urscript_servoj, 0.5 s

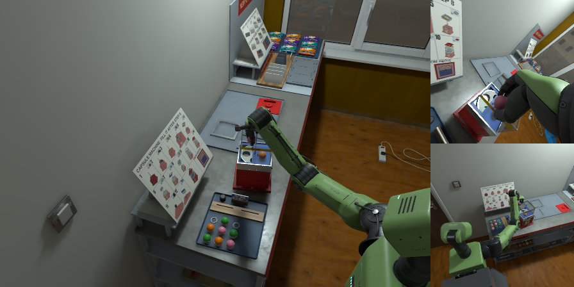R joints 54 43 82 -113 33, 539 -542 337, -7 -4 -100, 42 -91 1, 30, tips 15 24 124, 24 69 125, 6 70 125, -10 42 57. Torso joints 719. Base. Camera 335 426 1210, 26 -69 -67, -94 -34 -2
servoj([0.9413, 0.7429, 1.4289, -1.9774, 0.5819])
rq_move(176)
set_thumb([0.015, 0.024, 0.124])
set_index([0.024, 0.069, 0.125])
set_middle([0.006, 0.070, 0.125])
set_ring([-0.010, 0.042, 0.057])
set_torso([0.719])
set_base([0.000, 0.000, 0.0000])

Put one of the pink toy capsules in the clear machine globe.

servoj([0.9864, 0.8547, 1.1746, -1.9239, 0.5887])
rq_move(215)
set_thumb([0.016, 0.033, 0.122])
set_index([0.023, 0.064, 0.124])
set_middle([0.006, 0.066, 0.124])
